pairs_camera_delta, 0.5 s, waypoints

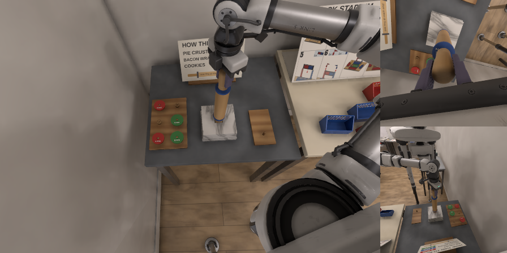R 102 -144 584, 8 42 90, 50 77 -40, 33. Camera 809, -8 -42 -90

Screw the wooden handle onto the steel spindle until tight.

position x=+1 y=+0 z=+2 rotation rx=+2.9 ry=+15.2 rz=+32.9 grip=-5
